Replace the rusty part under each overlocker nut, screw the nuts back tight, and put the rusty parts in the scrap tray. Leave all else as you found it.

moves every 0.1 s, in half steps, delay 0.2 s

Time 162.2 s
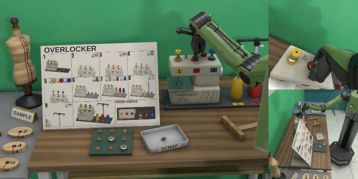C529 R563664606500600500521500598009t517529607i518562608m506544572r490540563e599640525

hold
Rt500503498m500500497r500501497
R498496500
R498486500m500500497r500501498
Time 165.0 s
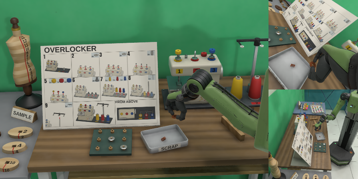C529 R534697538500600500446500584009t518530607i518563609m507544565r490541558e605676483

R493538488500492500500
R498524496
R500512498
Rt499502499i501493497m500501499r500501499
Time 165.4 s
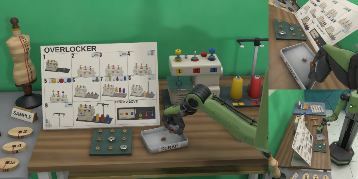C529 R532707532500600500437500578009t518530607i518563609m507544565r490541558e606679475

R498500500
hold
hold
R500500500
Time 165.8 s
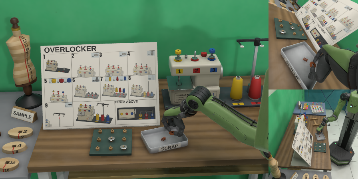C529 R532708532500600500437500578009t517529607i518562609m506545565r490542557e606679474

hold
R500502502
R498508504
R496516506
R496526504500498500500
R498526500
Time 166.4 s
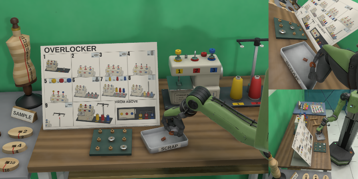C529 R531709533500600500438500578009t517529607i518562609m506545565r490542557e606679474

R500522498
R500516500
R500512500
R500506500
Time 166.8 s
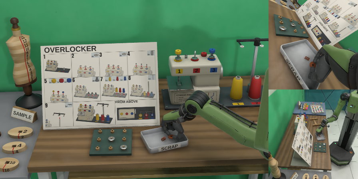C529 R531714533500600500437500578009t517529607i518562609m506545565r490542557e606680474

hold
hold
R500504500t500502499i501497499
Rt500501500i500499500
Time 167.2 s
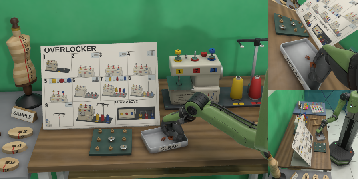C529 R531715533500600500437500578009t517529607i518562609m506545565r490542557e606680473

Rt500498500i500502500
Rt500497500i500503500
Rt500497500i500503500
hold
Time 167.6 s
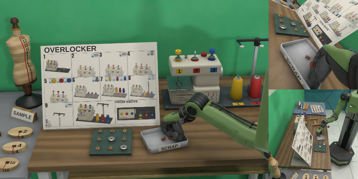C529 R531715533500600500437500578010t517529608i518562608m506545565r490542557e606680473

Rt500498500i499502500
Ri499502501
R500502500i499502501
hold
R500496500
R500484500i499502501
R498468500t500501500
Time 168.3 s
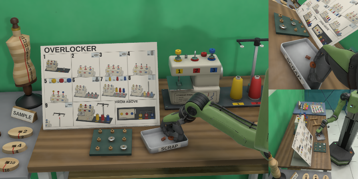C529 R531715533500600500437500577015t517525607i517565608m506545565r490542557e606680473

R494452500t500502500m500499504r500499504
R476446499500496500500i500500499m500499507r500499505
R448450497500488500500t500502499i500499499m500499507r500499505
R420460495500480500500m500500505r500499505
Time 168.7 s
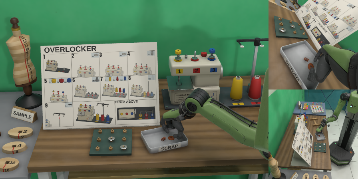C529 R531710533500600500437500578015t518526607i517567609m506545565r490542558e605679474

R400470494500476500500m500500503r500499504
R390478494500474500500
R388486492500474500500
R388492492500474500500m500500501r500500501
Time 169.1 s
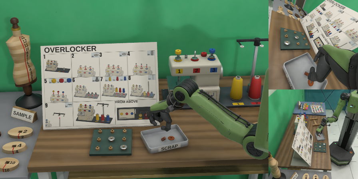C529 R516701532500600500428500570012t518528606i517566608m507544573r490541564e591676476

R388498492500476500500
R390506492500478502500
R392514492500480502500
R408520493500486502500
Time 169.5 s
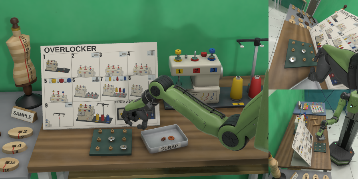C529 R493699531501600500417501555012t518528606i517566608m507543574r490540566e572668478

R432526496500490502500
R460526496
R482520499
R496512500
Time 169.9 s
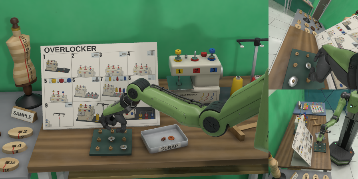C529 R474703530501600500411501546012t518528606i517566608m507543574r490540566e559658482

hold
hold
hold
hold
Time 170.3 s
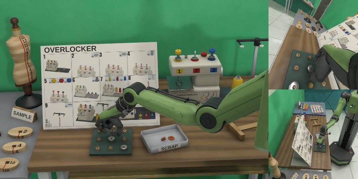C529 R472706529500600500411500545012t518528606i517566608m507543574r490540566e557656482

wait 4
R502500500
hold
hold
hold
R504506502t499494500i499506499
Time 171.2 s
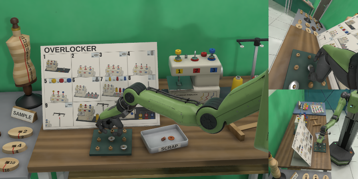C529 R472706529500600500411500545012t518528606i517566608m507543574r490540566e557656482

R506516504
R506524502500502500500
R502526500i500501500
R502520500
R500512500
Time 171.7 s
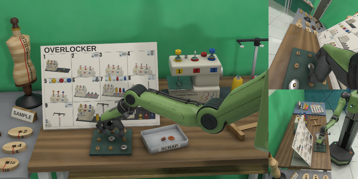C529 R473709530500600500411500546020t517523606i517572607m507543574r490540566e558657482

hold
hold
R500500500
hold
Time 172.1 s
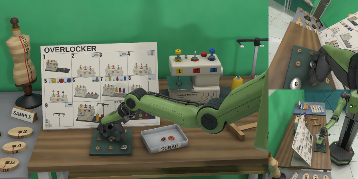C529 R473712530500600500411500546020t517522606i517571607m507543574r490540566e558657483

Rt500504500i500496500
Rt501505500
R500500500i501495500
Ri501495500
Rt500502500
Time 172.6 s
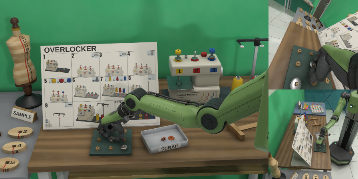C529 R473712530500600500411500546015t517526606i517568607m507543574r490540566e558657482

Ri500496500
Rt500502500i500496500
Rt500501500i500498500
Rt500501499i500499499m500500499r500500499
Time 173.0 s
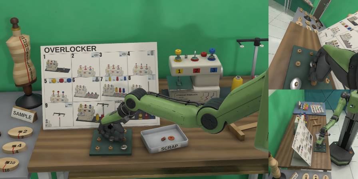C529 R473712530500600500411500546010t517528606i518563608m507543574r490540566e558657483

Rt500503498i500497498m500500497r500500497
hold
Rt500504499i501496499m500500497r500500497
Rt500503499m500500497r500500497
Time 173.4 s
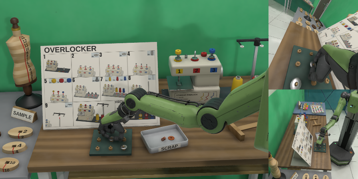C529 R473712530500600500411500546009t518529606i518563607m507544572r490540564e558657483

Rm500500497
Ri501495498m500500497r500500497
hold
Rm500500497r500501497
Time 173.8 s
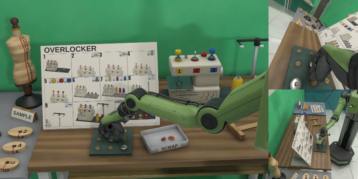C529 R473711530500600500411500546009t518530606i518563608m507544568r490540561e558657483

R500496500
R500484500
R502464500m500501498r500501499
R506444502
R524426507500502500500
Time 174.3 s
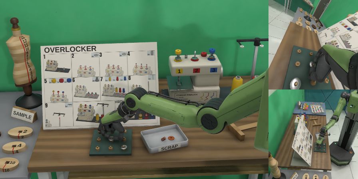C529 R473710530500600500411500546009t518530607i518563608m507544565r490541558e558657482

R549416515500508500500
R573416520500514500500
R585422527500520500500
R592430533498524498500
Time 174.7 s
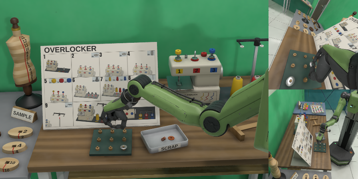C529 R478696531500600500412500548009t518530607i518563608m507545564r490542557e561659482

R594438537498528498500
R596444542500532498500
R597446548500536500500
R595448554500540500500
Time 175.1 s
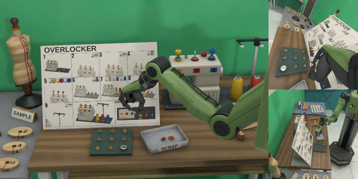C529 R496682537500600500421500562009t518530607i518563608m507545564r490542557e570664485

R591452557500542500500
R585458559498542498500
R581462559498542498500
R577462560500540498500
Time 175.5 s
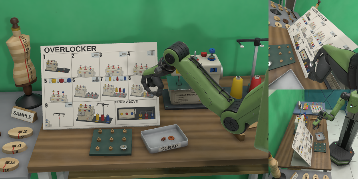C529 R515671547499600500441499581009t518530607i518563608m507545564r490542557e580665494

R575464562502540500500
R570466566500540500500
R568470570500542498500
R568470578500540498500
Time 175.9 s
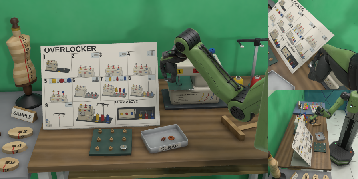C529 R531664560500600500466500594009t518530607i518563608m507545564r490542557e589660505

R569472584500540498500
R569470590502538500500
R567474594502536500500
R563478598500530500500
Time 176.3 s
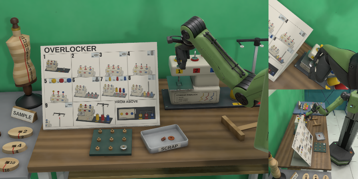C529 R544658575500600500495500600009t518530607i518563608m507545564r490542557e594652515

R558484599500522500500
R549492591502514500500
R538502572502508500500
R525508548
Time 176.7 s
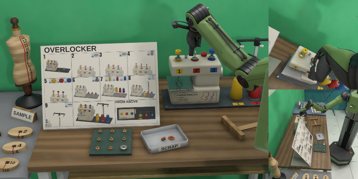C529 R557653595500600499517501599009t518530607i518563608m507545564r490542557e597641524

R513510525
R504508508
hold
R500502498
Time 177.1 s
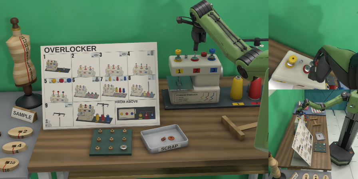C529 R563654606500600500521500598009t518530607i518563608m507545564r490542557e598636527

hold
hold
R500500500500500500500
hold
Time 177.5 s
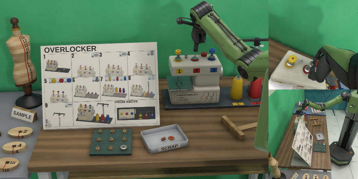C529 R563655607500600500520500598009t518530607i518563608m507545564r490542557e598636527

R500504498
R500508496500502500500
R500516496
R500520498
R500524500
R500524500
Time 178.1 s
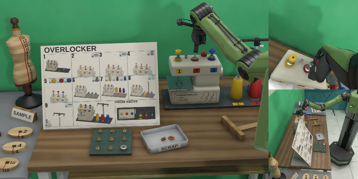C529 R563656606500600500521500598009t518530607i518563608m507545564r490542557e598637527

R500522500
R498522500
R498520498
R500516498
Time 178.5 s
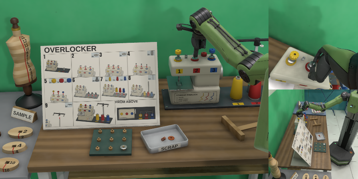C529 R563661606500600500521500598009t518530607i518563608m507545564r490542557e599639526

R500508500
hold
Rt499502499
hold
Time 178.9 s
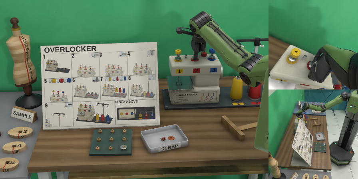C529 R563664606500600500521500598009t518530607i518563608m507545564r490542557e599640525

hold
hold
hold
hold
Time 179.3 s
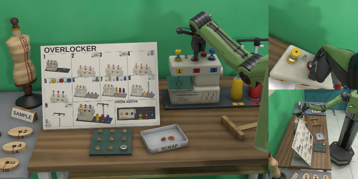C529 R563664606500600500521500598009t517530607i518563608m507545564r490542557e599640525

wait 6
Ri500497499
R500502498t500501500i500499500
Rt500498500i500501500
R500502500t500497500i500503500
Rt500495500i500504500
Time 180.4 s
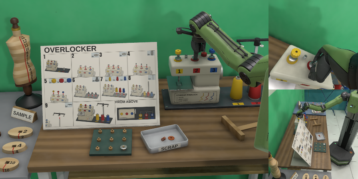C529 R563664606500600500521500598009t517530607i518563608m507545564r490542557e599640525

Rt499493501i499508500m500500502r500499502
Rt499494500i499507500m500499505r500499505
Rm500500506r500499505
Rm500500506r500499506
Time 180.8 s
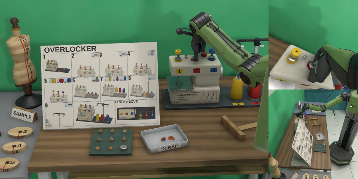C529 R563665606500600500521500598018t517523607i518569608m507545565r490542558e599641525

Rm500500505
Rm500499504r500499503
hold
Rr500500501
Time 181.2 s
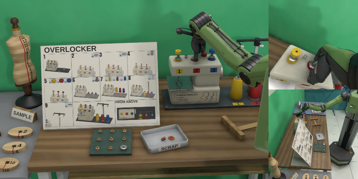C529 R563665606500600500521500598022t516521607i517572608m507544572r490540565e599641525

hold
R500494500
R500486498
R500474498
R500464500
R500464500
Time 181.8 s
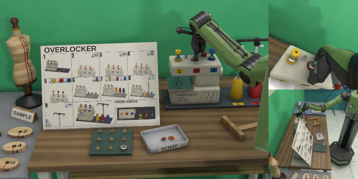C529 R563663606500600500521500598022t516521607i517572608m507543574r490540566e599640525

R500474500
R500488500
R500496500
hold
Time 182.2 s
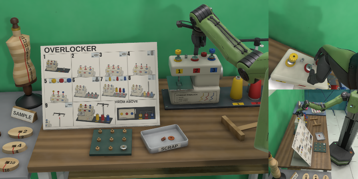C529 R563657606500600500521500598022t516521607i517573608m507543574r490540566e598638527

hold
Ri499501501
Rt501496507i498507509
Rt501485515i497519516
Rt502474516i499524514
Rt499472509i501524506
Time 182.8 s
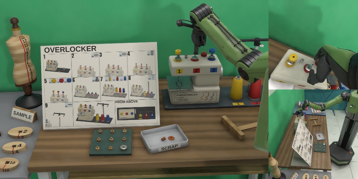C529 R563657606500600500521500598026t517519610i515577614m507543574r490540566e598637527

hold
Rt498491499i501507499
Rt498497500
hold
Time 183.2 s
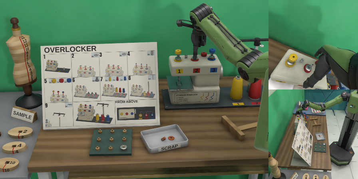C529 R563657606500600500521500598069t516490623i515604624m507543574r490540566e598637527

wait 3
R488496505500494500500t500509501i499488502
R475494513500486500500t500516501i499481502
R459494520500480500500t500515501
R451498523500476500500t500512500i500487500
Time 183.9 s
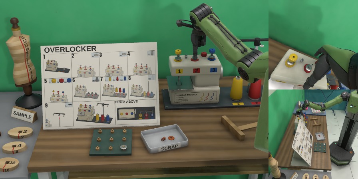C529 R562657607500600500520500598068t515490623i515603624m507543574r490540566e598637527

R461502520500482500500t500513500i500489500
R479506511502490500500t500514500i500488500
Rt500512500i500488500
R498502500t500510500i500489500
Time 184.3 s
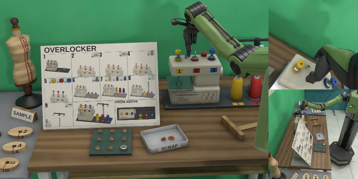C529 R554656611500600499506500600040t515508624i515583625m507543574r490540566e591632528

Rt500509500i500494500
Rt500498500i500498500
Rt501503499i501493499m500500499r500500499
Rt500502500i500498500m500500501r500500501
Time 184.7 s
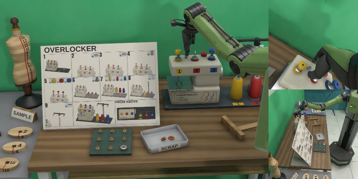C529 R553657611500600500504500600020t515522625i515570626m507543574r490540566e591632528

Rt500504499i500497499m499500500r500500499
Rt501507499i501495499m500500498r500500498
R500502500t500501500i500499500m500501500r500501500
R500508500t500503500i500497500m500500499r500500499
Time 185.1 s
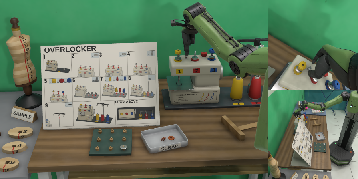C529 R553657611500600500504500600016t515524624i515566625m507543574r490540566e591632528

R500514498t499499501i499504501m500500502r500500502
R500520498
R500520500r500500501
R500516500
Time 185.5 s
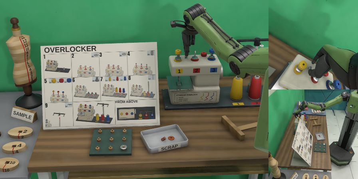C529 R553658611500600500504500600012t515527624i515564625m506543573r490540565e591633527

R500510500
hold
hold
hold
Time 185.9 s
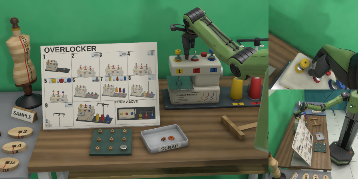C529 R553662611500600501504499600014t515526624i515567625m507543574r490540566e591635527

Rt500506500i500495500
hold
Rt500506500i500494500
Rt501505500i501494500
Rt501505500i501494500
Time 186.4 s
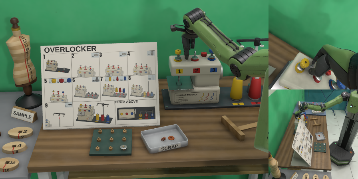C529 R553662611500600500504500600007t515531625i515563626m507543574r490540566e591635527

Rt500505500i501494500
Rt500503500
Rt500504498i501495498m500500499
Rt501508497i501491496m500500497r500500497
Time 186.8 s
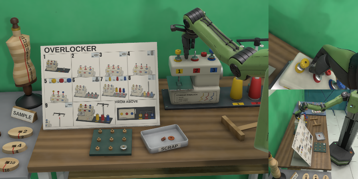C529 R553662611500600501504499600001t515535625i516558626m507543574r490540566e591635527

Rt501509497
Rt501510497i501491497m500500497r500500497
Rm500500497r500500497
Rm500500497r500500497
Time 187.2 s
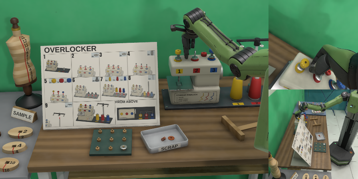C529 R553662611500600500504500600000t515535624i516557625m507543572r490541564e591635527

Rm500500497
Rm500500497r500500497
R500496500
R500486498m500500497r500501497
R502472496500502500500
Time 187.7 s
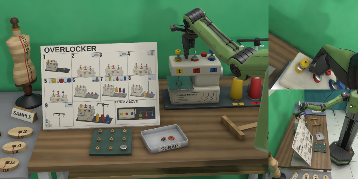C529 R553662611500600500504500600000t515535624i516557625m507544568r490541560e591635527

R508458494500504500500m500500497r500501498
R519452491500508500500
R529452486500512500500
R535462482498514500500m500501499r500501499
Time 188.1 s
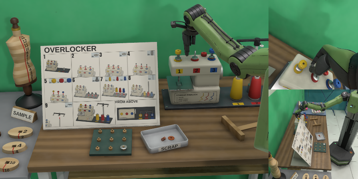C529 R554657611500600500506500600000t515535624i516557625m507544565r490542557e592633527

R535476484498516500500
R525492487500512500500
R514502493500508500500
R506504496
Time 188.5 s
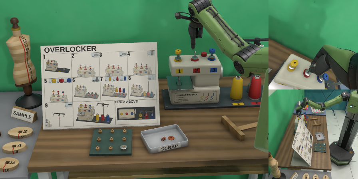C529 R560649608500600500515500599001t515535624i516557625m507545563r490542556e595633529

hold
hold
hold
R500506498
